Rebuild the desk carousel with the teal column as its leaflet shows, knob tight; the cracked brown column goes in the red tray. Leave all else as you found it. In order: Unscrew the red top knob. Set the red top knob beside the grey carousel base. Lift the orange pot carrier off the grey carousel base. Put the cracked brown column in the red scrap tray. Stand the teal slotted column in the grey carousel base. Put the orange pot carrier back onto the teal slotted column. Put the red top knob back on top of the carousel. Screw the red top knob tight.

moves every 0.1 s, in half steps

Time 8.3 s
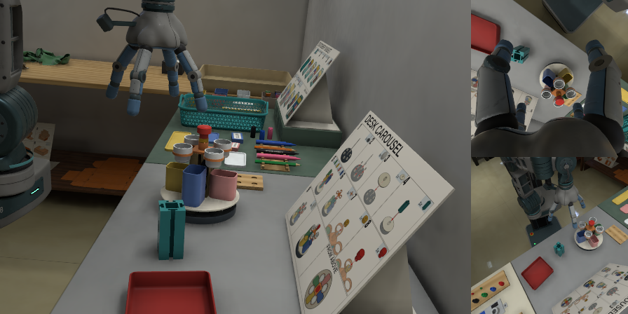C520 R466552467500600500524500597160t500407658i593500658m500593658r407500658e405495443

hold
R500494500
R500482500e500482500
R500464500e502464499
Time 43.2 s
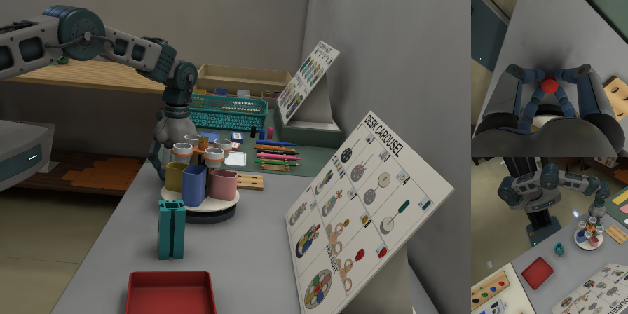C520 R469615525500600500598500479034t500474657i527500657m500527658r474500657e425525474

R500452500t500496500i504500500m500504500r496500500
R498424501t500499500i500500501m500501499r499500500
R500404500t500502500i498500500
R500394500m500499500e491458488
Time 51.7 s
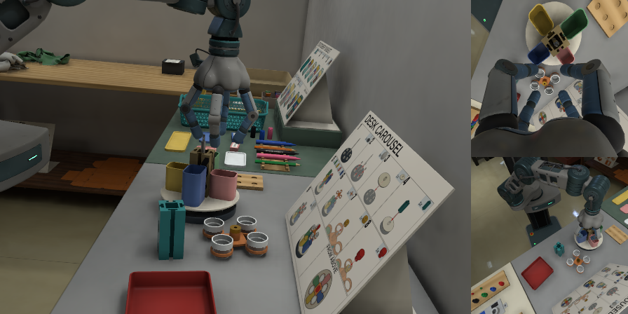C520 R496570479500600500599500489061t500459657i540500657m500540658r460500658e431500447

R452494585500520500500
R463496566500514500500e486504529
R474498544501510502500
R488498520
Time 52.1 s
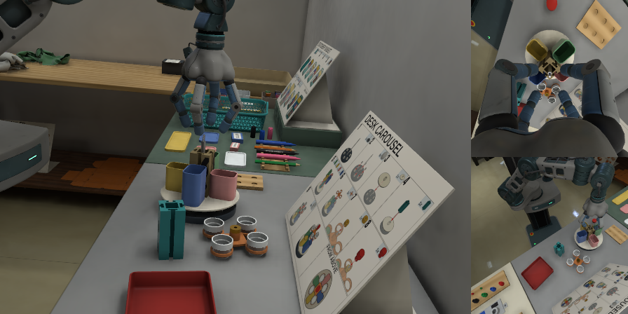C520 R489569491500600500598500478061t500459657i540500657m500540658r460500658e428500453

hold
hold
R499500498
hold
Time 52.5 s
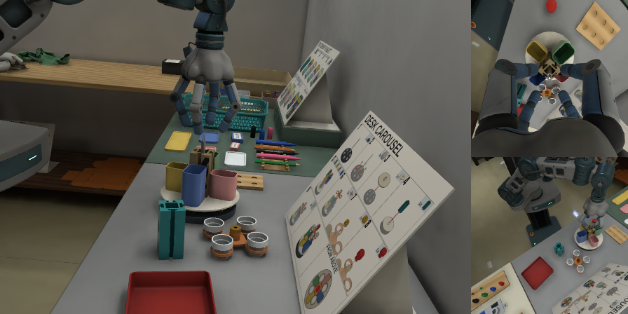C520 R489569492500600500598500478061t500459657i540500657m500540658r460500658e428500453

hold
R500522500t500504500i497500500m500497499r503500500
R500546500t500503499i496500499m500494498r505500498
R500564500t500503500i497500500m500497500r503500500
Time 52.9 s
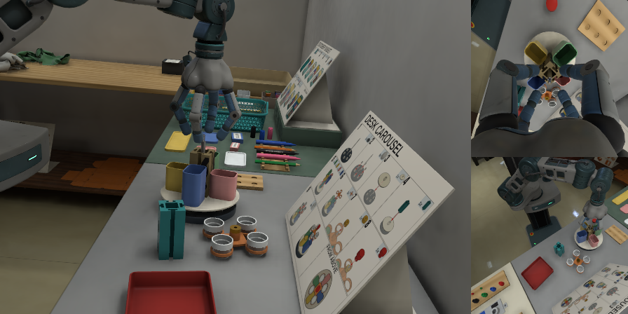C520 R489575492500600500598500479055t500462657i538500657m500537657r463500657e428501453

R500570500i497500499m500496499r504500499
R498560501t500498501i501500501m500501501r499500501
R498542501t500502499i496500499m500496499r504500499
R500522500t500504501i497500501m500497501r503500501
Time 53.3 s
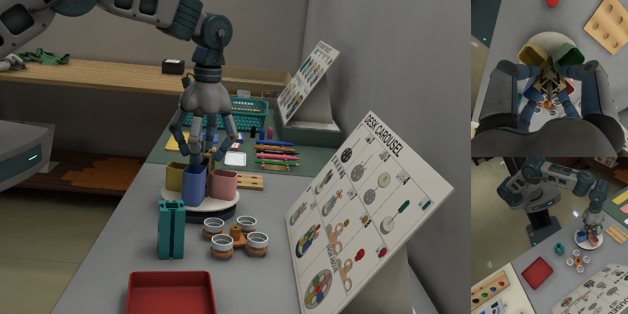C520 R489586492500600500598500479052t500463657i536500657m500535657r465500657e429504454

Rt500504500i496500500m500496500r504500500
Rt500504501i497500501m500496501r503500501
Rt500505500i496500500m500495500r504500500
Rt500505500i496500500m500495500r504500500
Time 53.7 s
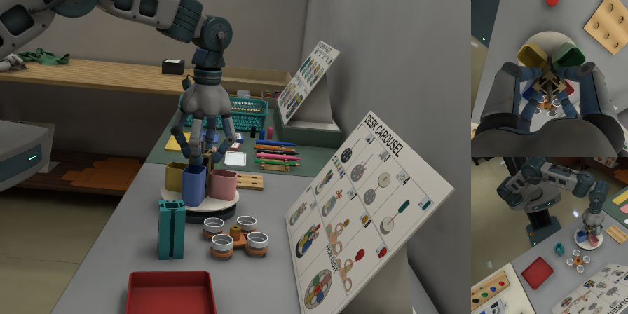C520 R489587492500600500598500479043t500468658i532500657m500531658r468500657e430505454

Rt500506500i495500500m500495500r505500500
Rt500501500i495500500m500499500r500500501
Rt500503499i496500499m500495498r504500499
Rt500506497i492500497m500489496r509500496
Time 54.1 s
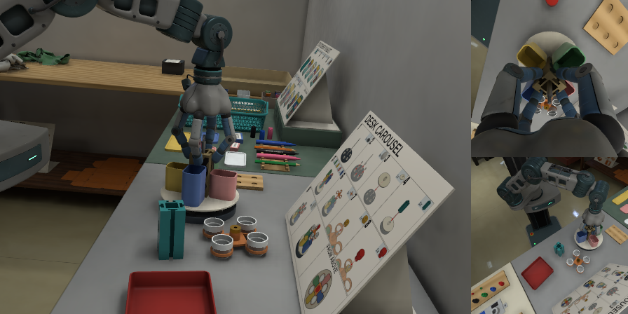C520 R489587492500600500598500479040t500470658i530500658m500529658r470500658e430505454

Rt500509496i488500495m500486494r514500494
hold
Ri489500495r512500495
Rt500509497i488500495m500486494r513500495
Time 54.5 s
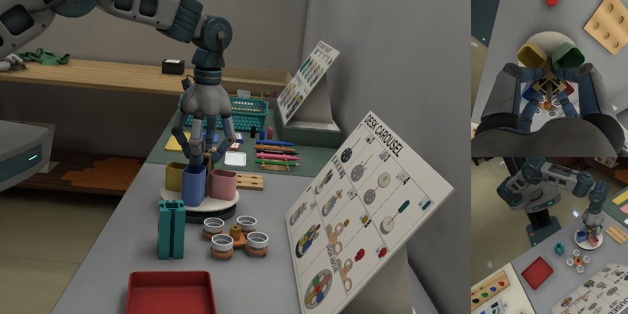C520 R489587492500600500598500479038t500471657i529500657m500529658r471500657e430505454

R500492500t500513494i481500491m500479490r519500491
R500482500t500514494i480500491m500478490r520500491
R500470500e494494496
R500464500r520500491e494494496
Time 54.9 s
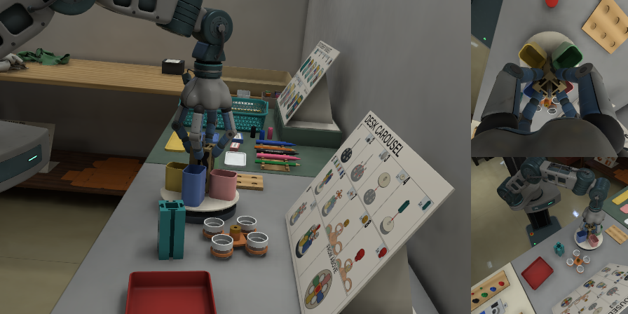C520 R489583492500600500598500479038t500472657i528500657m500528657r472500657e429504454

R500462500e494490496
R500462500e500490500
R500462500
R500462500
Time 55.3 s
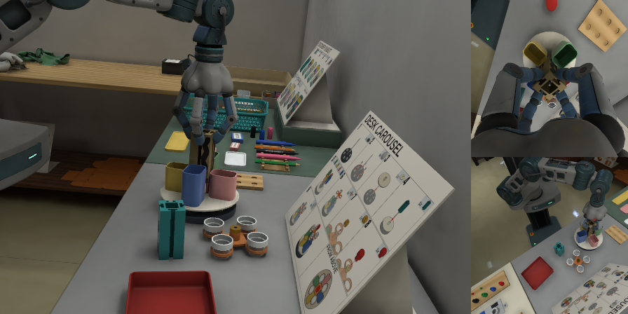C520 R489575492500600500598500479038t500472657i528500657m500528657r472500657e428502453

R500462500
R500462500
R500456500
R500448500
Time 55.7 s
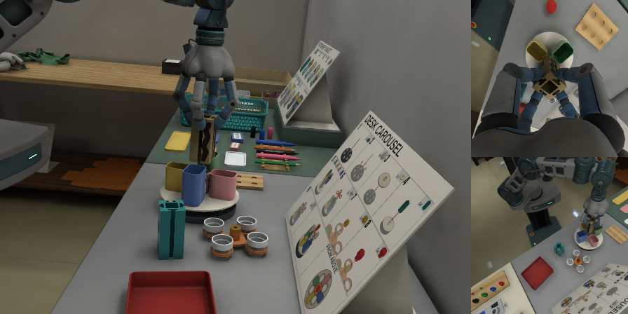C520 R489565492500600500598500479038t500472657i528500657m500528657r472500657e428499453

R500428500
R500414500
R500420500
R501440497
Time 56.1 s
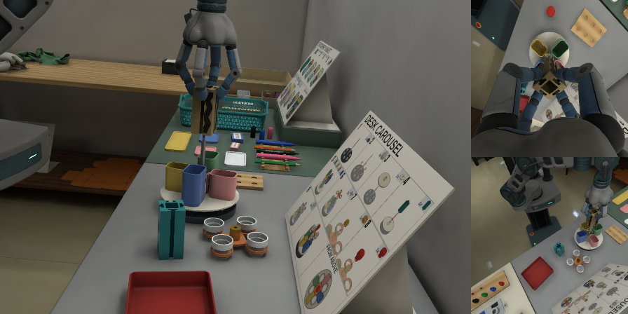C520 R489551492500600500598500479038t500472657i528500657m500528657r472500657e428494453

R501470480
R501496459500498500500
R499518427500494500500
R501526405500492500500e470468451
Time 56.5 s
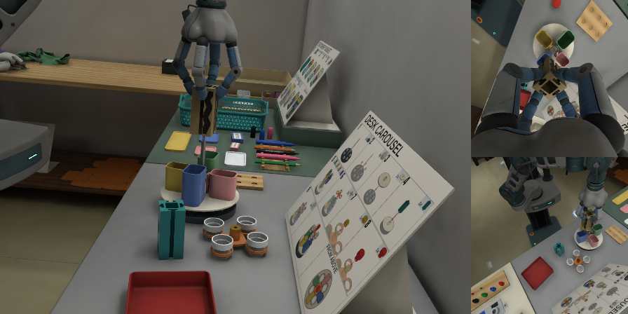C520 R489550481500600500598500481038t500472657i528500657m500528657r472500657e426492449

R502530394500492500500
R501532392500492500500
R501532388500492500500
R501532388500492500500
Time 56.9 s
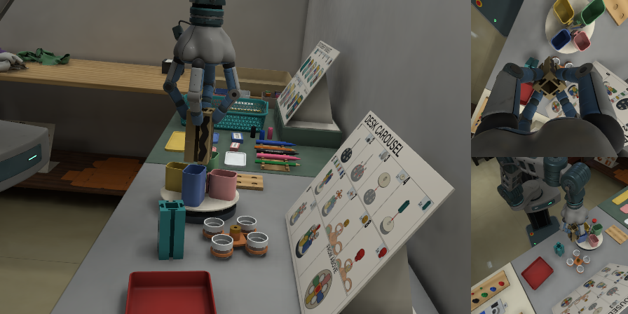C520 R489556457500600501599500487038t500472657i528500657m500528657r472500657e420488438

R501532392498492501500
R501532392498492501500
R500534390500492500500
R500536390500494500500t500512495i480501490m500478489r520501490
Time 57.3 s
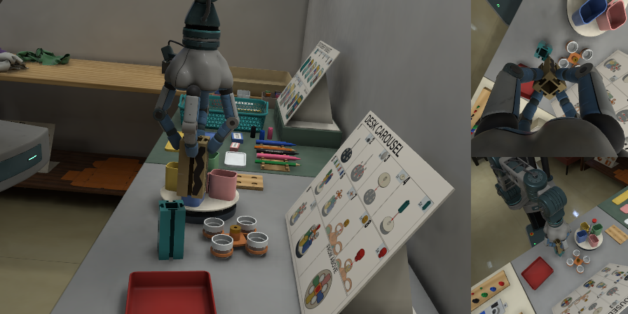C520 R489564434500600500600500493038t500472657i528500657m500528657r472500657e418488428

R500536390500492500500i480501490r520501490
R501534392499492498500i480501491r520501491e500520457
R500536390499492498500
R500536390499492498500
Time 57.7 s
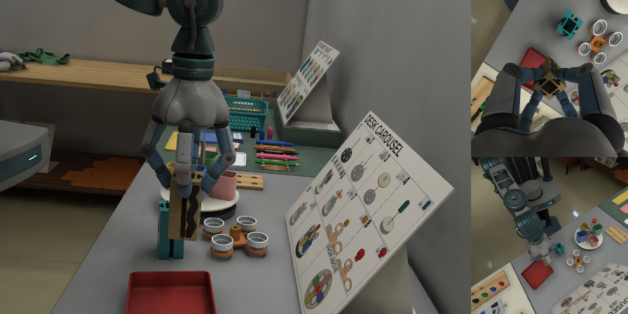C520 R489572411500600501600500499037t500471657i528500657m500528657r472500657e418492419

R500536397498494501500
R501532403498494501500
R499526421500494500500
R499518442499496498500
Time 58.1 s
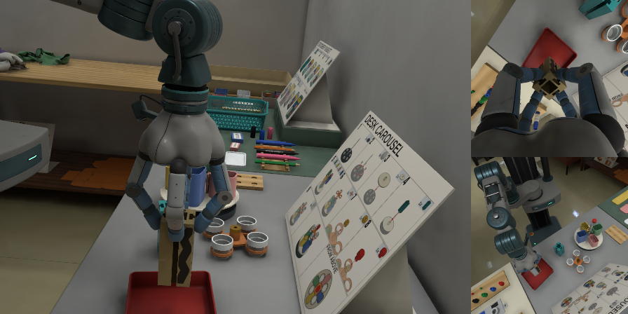C520 R489578393499600501600501504037t500471657i528500657m500528657r472500657e421496410

R499510470i480501491m499478490r520501491
hold
Ri480501491r520501491
Ri480501491r520501491
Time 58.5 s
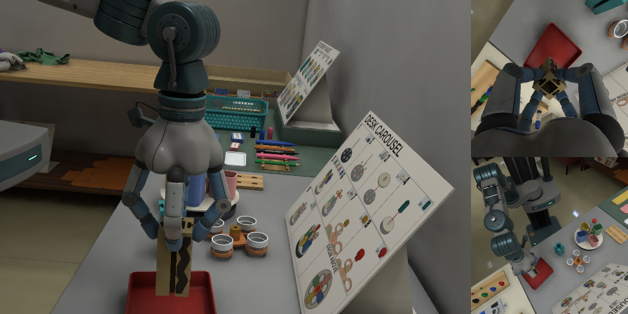C520 R488579390500600500600500505037t500471657i528500657m500528657r472500657e421497409

Ri480501491r520501491
Ri480501491m499478490r520501491
R500500500i480501491m499478490r520501491
R500518500i480501491m499478490r520501491
R500542500i480501491m499478490r520501491
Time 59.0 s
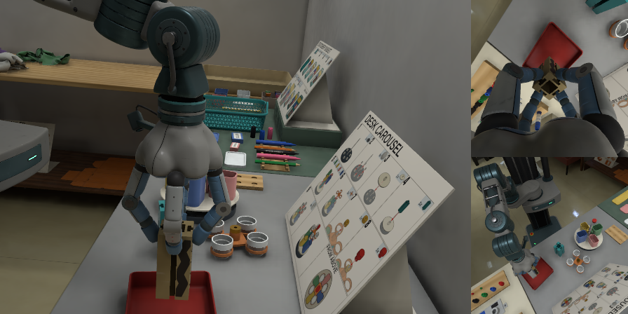C520 R488582390500600500600500505037t500471657i528500657m500528657r472500657e421497409

R500558500i480501491m499478490r520501491e510526494
R500564500i480501491m499478490r520501491
R500552500i480501491m499478490r520501491
R501536502i480501491m499478490r520501491
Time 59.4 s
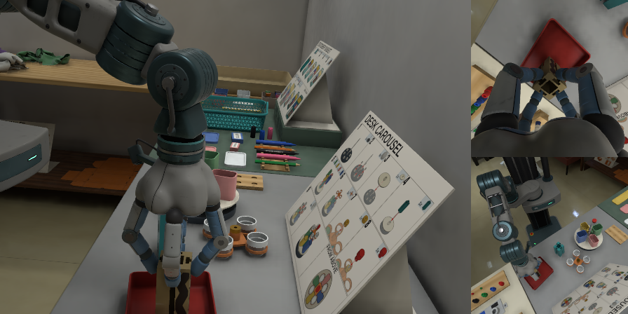C520 R489594389500600500600500504037t500471657i528500657m500528657r472500657e423502408

R499518503i480501491m499478490r520501491
Ri480502491m499478490r520502491
Ri480502491m499478490r520502491
Ri480502491m499478490r520502491
Rt500510496i483501492m499481491r517501492
R500500500t500504498i493501497m500492497r507501497
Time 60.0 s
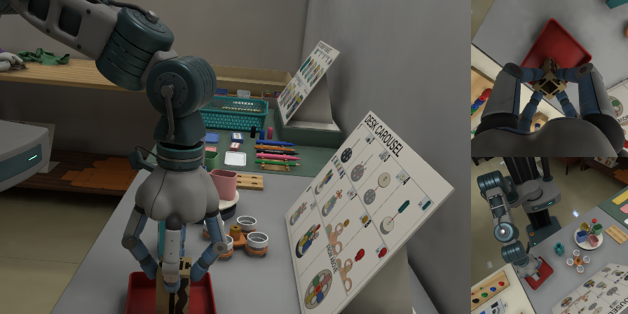C520 R488595390500600500600500504038t500471657i529500657m500528657r471500657e424503408

R500502500t500499500i501500500m500501500r499500500
Rt500497500i503500500m500503500r497500500
R500498500t500496500i504500500m500504500r496500500
R500480500t500490500i510500500m500511500r490500500
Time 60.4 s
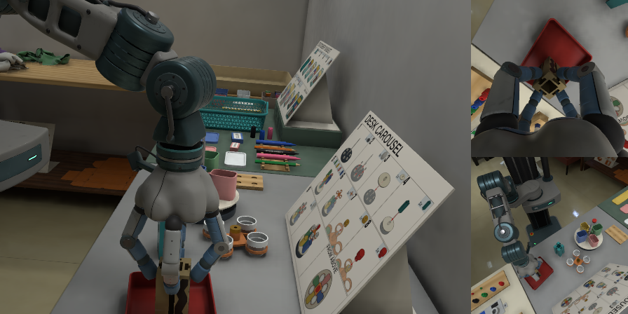C520 R488595390500600500600500504046t500467657i532500657m500532657r468500657e424503408

R501458502
R497444519500498500500m500507500
R492440540500496500500
R487458565500492500500
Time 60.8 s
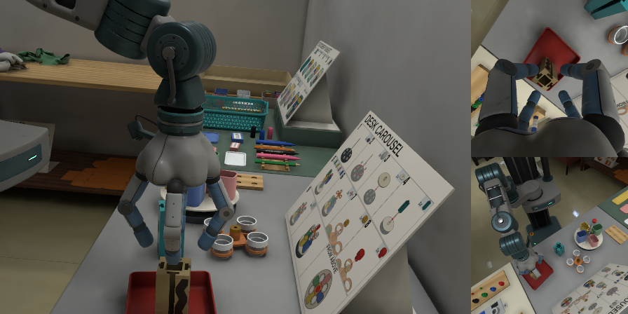C520 R487584395501600500600499507062t500459657i540500657m500540658r460500657e421498410

R482482586501490502500
R481498600501490502500
R480502602501490502500e481486540
R479502600500490500500e483490539
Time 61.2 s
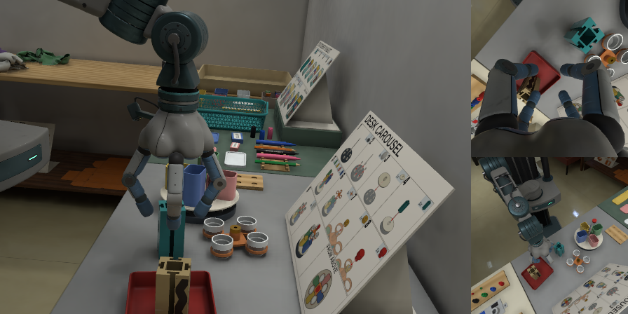C520 R484583416500600500599500514062t500459657i540500657m500540658r460500657e416493419

R479502600500490500500
R480502598501490502500
R482502591501490502500
R486502568502492499500
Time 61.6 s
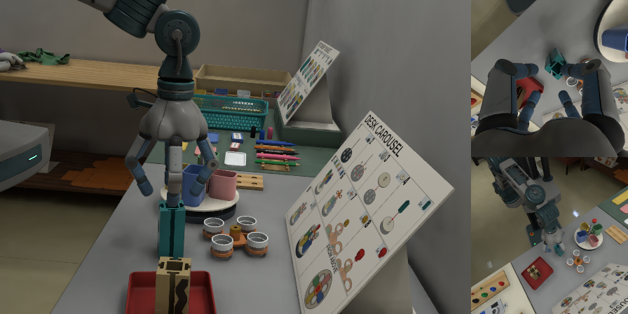C520 R480583436500600499598500521062t500459657i540500657m500541658r460500657e414490427

R489502547502494499500
R495500526
hold
hold
